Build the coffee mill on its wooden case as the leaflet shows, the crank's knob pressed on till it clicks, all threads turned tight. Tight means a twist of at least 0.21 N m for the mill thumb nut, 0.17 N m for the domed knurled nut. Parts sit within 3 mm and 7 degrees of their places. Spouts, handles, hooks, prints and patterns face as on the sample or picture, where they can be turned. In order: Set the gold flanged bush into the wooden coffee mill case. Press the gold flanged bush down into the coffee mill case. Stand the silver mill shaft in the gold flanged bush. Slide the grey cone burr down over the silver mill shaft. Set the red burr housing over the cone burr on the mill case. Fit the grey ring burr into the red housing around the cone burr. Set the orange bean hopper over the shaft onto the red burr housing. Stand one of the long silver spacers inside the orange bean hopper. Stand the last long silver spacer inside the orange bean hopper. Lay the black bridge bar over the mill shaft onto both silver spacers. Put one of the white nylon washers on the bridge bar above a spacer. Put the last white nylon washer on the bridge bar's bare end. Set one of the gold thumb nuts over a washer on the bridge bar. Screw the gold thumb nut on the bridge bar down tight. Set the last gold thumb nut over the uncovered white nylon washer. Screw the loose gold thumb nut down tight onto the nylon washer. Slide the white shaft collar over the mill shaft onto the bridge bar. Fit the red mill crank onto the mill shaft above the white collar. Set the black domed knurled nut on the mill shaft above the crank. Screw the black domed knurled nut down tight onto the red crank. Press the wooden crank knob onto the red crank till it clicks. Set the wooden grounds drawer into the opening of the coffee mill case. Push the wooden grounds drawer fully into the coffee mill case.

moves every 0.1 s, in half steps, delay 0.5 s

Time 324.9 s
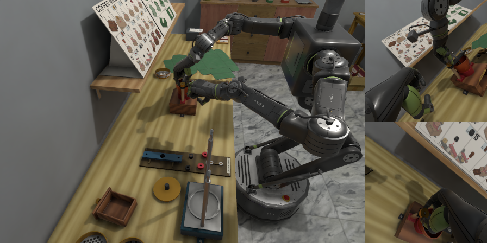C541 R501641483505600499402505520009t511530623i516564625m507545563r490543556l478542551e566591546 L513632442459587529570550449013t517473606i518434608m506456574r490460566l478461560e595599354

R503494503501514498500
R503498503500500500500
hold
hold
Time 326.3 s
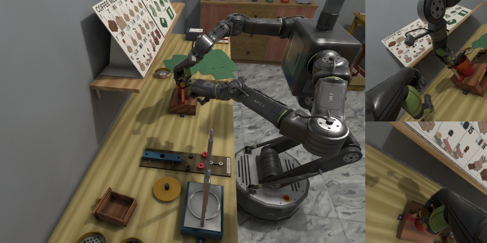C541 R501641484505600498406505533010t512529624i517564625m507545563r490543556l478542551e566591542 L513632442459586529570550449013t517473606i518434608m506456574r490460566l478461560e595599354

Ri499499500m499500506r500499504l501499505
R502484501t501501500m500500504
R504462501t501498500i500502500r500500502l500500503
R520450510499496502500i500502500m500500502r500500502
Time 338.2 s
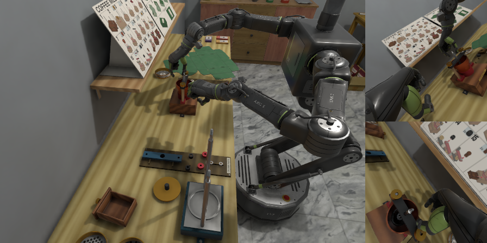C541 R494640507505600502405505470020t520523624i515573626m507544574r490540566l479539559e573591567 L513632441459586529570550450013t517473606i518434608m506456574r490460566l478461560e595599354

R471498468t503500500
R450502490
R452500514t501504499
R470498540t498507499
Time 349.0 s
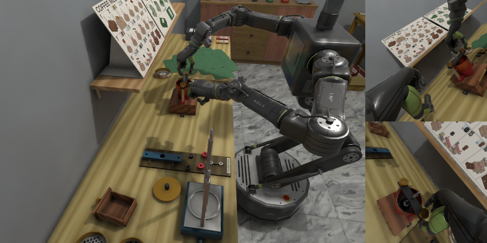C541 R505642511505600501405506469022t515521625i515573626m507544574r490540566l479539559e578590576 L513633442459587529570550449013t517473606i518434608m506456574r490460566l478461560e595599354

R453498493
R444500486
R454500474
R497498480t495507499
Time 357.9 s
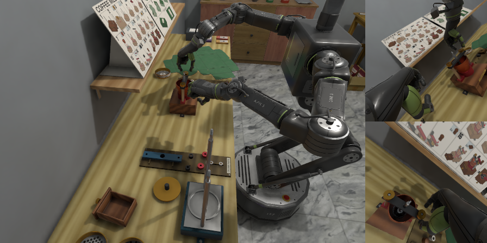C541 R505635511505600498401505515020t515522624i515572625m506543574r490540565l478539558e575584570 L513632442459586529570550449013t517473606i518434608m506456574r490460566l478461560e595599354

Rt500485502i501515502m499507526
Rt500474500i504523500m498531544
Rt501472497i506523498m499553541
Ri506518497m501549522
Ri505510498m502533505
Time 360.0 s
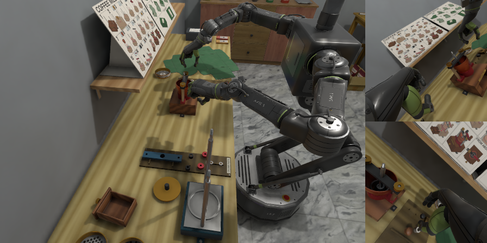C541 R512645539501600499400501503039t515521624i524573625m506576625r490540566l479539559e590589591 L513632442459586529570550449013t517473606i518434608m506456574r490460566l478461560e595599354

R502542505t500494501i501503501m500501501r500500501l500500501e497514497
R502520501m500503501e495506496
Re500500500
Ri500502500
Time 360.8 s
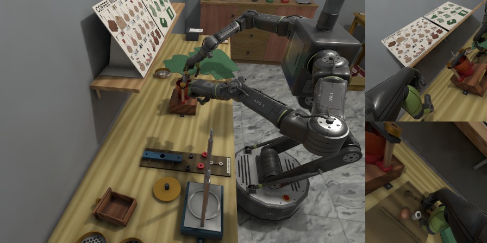C541 R515670553500600500400500496031t515524624i524570626m506570625r490540566l478539559e600601599 L513632442459587529570550449013t517473606i518434608m506456574r490460566l478461560e595599354

hold
R501498498
hold
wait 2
R503518499
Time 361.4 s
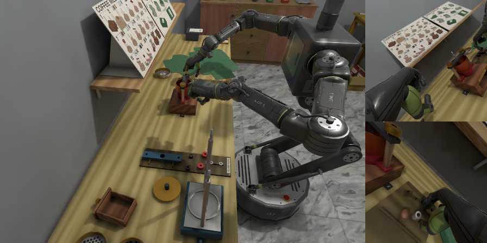C541 R515670553500600500400500496034t515522624i524572626m506571625r490540566l478539559e600601599 L513632442459587529570550449013t517473606i518434608m506456574r490460566l478461560e595599354

R504536500
R504540500
R503534499
R502520501
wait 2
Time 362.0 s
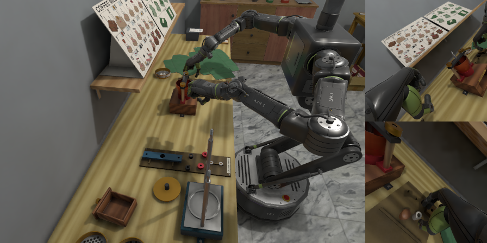C541 R515671552500600500400500496034t515522624i524572626m506571625r490540566l478539559e599602599 L513632442459586529570550449013t517473606i518434608m506456574r490460566l478461560e595599354

Rt500506500i500494500m500495500
hold
Rt500505500i500494500m500495500
Rt500504500i500494500m500495500
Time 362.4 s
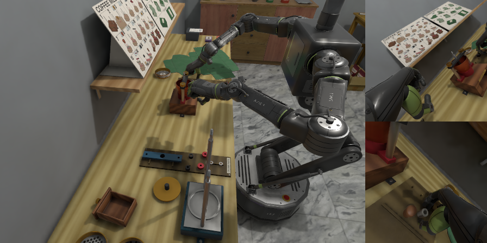C541 R516679552500600500400500496034t515522624i524572626m506571625r490540566l478539559e599605598 L513632442459587529570550449013t517473606i518434608m506456574r490460566l478461560e595599354

Rt500504500i500494500m500495500
Rt499504500i500494500m500494500
Rt499500500m500494500
Rt500502499m500499499
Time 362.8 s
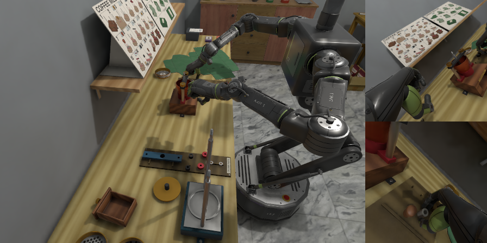C541 R516679552500600500400500496024t515527624i524566626m506567625r490540566l478539559e599605598 L513632442459587529570550449013t517473606i518434608m506456574r490460566l478461560e595599354

Rt501509497i499496498m500498498r500500499l501500499
Rt502517495i499494497m500496497r500500497l501500497
Rt502516495i498493497m499494497
Rr500500497l501500497
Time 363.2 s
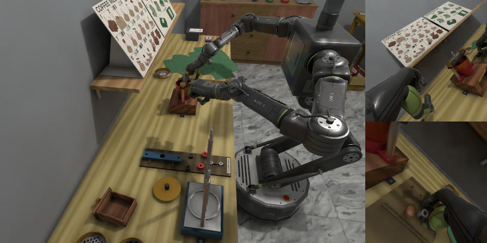C541 R516679552500600500400500496016t515530625i524560626m506561626r490540566l478539559e599605598 L513632442459587529570550449013t517473606i518434608m506456574r490460566l478461560e595599354

Ri498492497m499493497r500500497
Rl501501498
Ri499491497r500500497l500500498
R502494501t501515495l500500498
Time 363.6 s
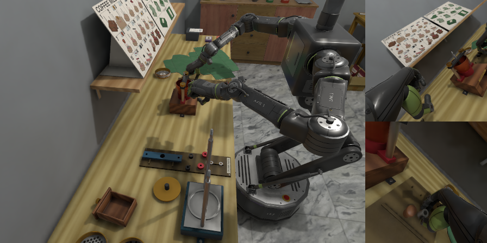C541 R516679552500600500400500496013t515532624i524560625m507561625r490540564l479539557e599605598 L513632442459587529570550449013t517473606i518434608m506456574r490460566l478461560e595599354

R502478501t501516495m500493497r500501497l500500498
R500456500l500501498
R500432500e504464508
R503414499r500501499l500501499
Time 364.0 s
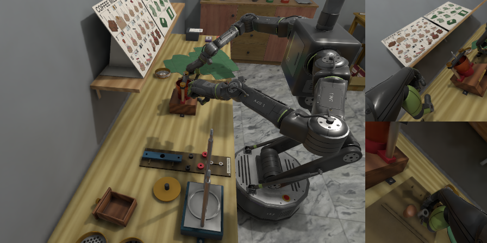C541 R516679552500600500400500496013t515532624i524559625m505560625r490540561l479540555e599605598 L513632442459587529570550449013t517473606i518434608m506456574r490460566l478461560e595599354

R503404497
R502400494498500499500
R498404482r499501499l500501499
R492408465e481462487
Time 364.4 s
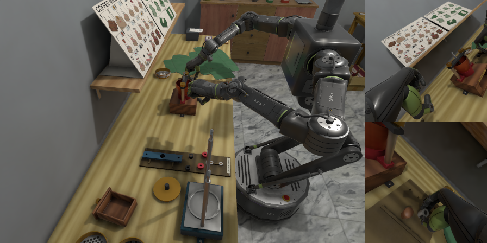C541 R515672552500600500400500496012t515532624i524559625m505560625r490541558l479540552e599603598 L513632442459587529570550449013t517473606i518434608m506456574r490460566l478461560e595599354

R487420444e464458472
R484432428
R484448417
R482456410
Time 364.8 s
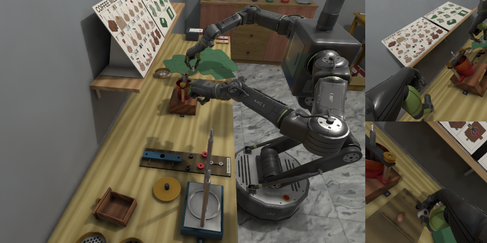C541 R515652551500600499400500497012t515533624i524559625m505560625r490542557l478541551e601595600 L513632442459586529570550449013t517473606i518434608m506456574r490460566l478461560e595599354

R480464410
R480464410
R480464410e453474431
R481464408e455476426
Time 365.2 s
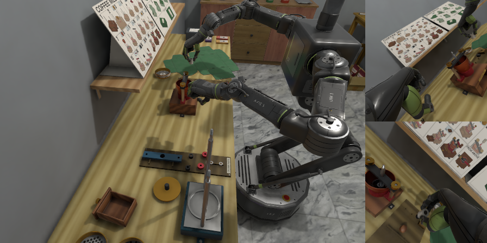C541 R512635538500600500400500497012t515533624i524559625m505560625r490542556l478542551e594587595 L513632442459587529570550449013t517473606i518434608m506456574r490460566l478461560e595599354

R483468415e462480429
R484478422e468486431
R489500449
R496518477
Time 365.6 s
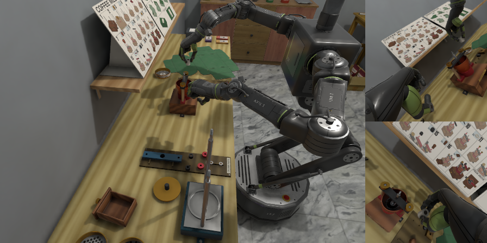C541 R507627518500600500400500497012t515533624i524559625m505560625r490542556l478542551e582582582 L513632442459587529570550449013t517473606i518434608m506456574r490460566l478461560e595599354

R500516496
hold
R504498501
hold
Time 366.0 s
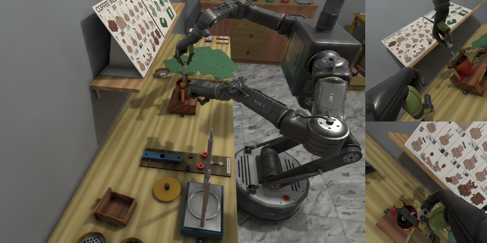C541 R503622499500600500400500497012t515533624i524559625m505560625r490542556l478542551e574578566 L513632442459587529570550449013t517473606i518434608m506456574r490460566l478461560e595599354

R504498501498500499500
hold
R501500503
R502504501
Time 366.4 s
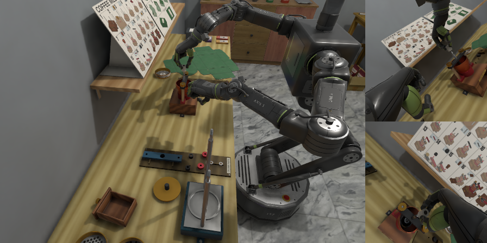C541 R503625498500600500400500497012t515533624i524559625m505560625r490542556l478542551e572579563 L513632442459586529570550449013t517473606i518434608m506456574r490460566l478461560e595599354

R504506500i497491497r500501500
R504506500
R502506501
R501508503
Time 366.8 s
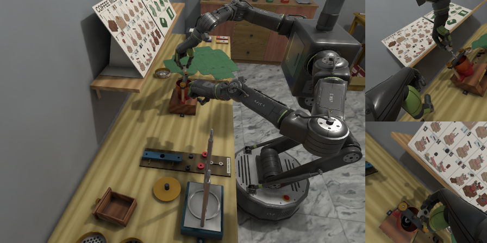C541 R503625498500600499400500497012t515533624i524559625m505560625r490542556l478542551e572579563 L513632442459586529570550449013t517473606i518434608m506456574r490460566l478461560e595599354

R503508503
R503506503
R502506501
R502508501
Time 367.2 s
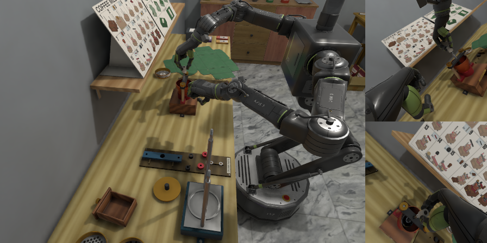C541 R503627497500600500400500497012t515532624i523559625m505560625r490543556l478542551e572580563 L513632442459586529570550449013t517473606i518434608m506456574r490460566l478461560e595599354

R502508501
R504508501
R504508501
R501508503
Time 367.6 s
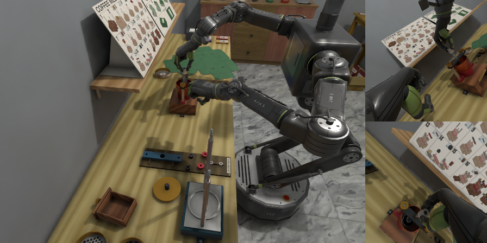C541 R503629497500600499400500497012t515532624i523559625m505560625r490543556l478542551e572581563 L513632442459586529570550449013t517473606i518434608m506456574r490460566l478461560e595599354

R501504503
hold
hold
hold
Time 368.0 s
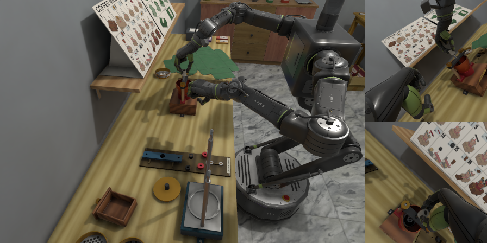C541 R503631497500600499400500497012t515532624i523559625m505560625r490543556l478542551e572582563 L513632442459586529570550449013t517473606i518434608m506456574r490460566l478461560e595599354

Rt500515495m501493497
R503498503
hold
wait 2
R504512501
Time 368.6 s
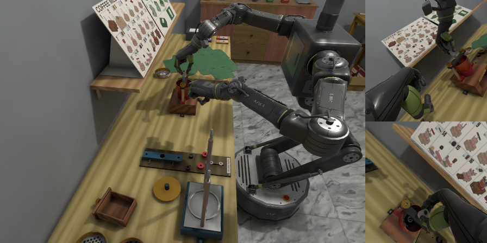C541 R503632497500600499400500497012t515532624i523559625m505560625r490543556l478542551e572583564 L513632442459586529570550449013t517473606i518434608m506456574r490460566l478461560e595599354

R504524501
R504524501
R504516501
R503510503
